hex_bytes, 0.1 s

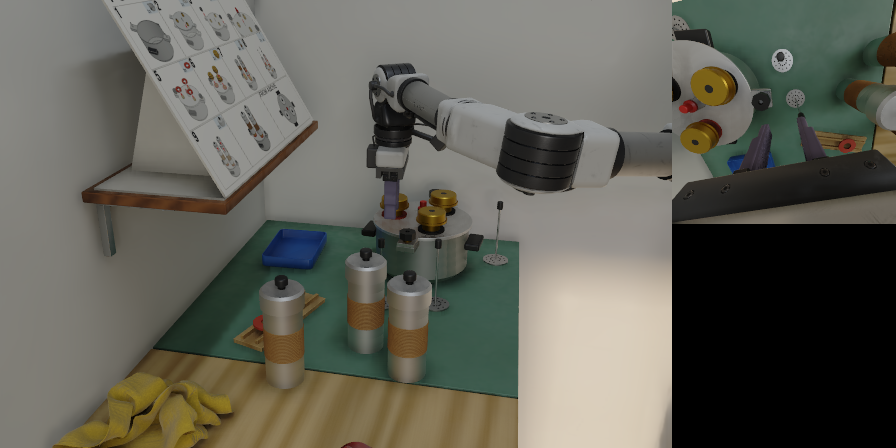R 96 449 1162, -1 100 1, -18 1 -98, 37. Base. Camera 633, 0 38 92, 100 1 0

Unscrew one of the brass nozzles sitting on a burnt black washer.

84A6D67C7803802997677800800800
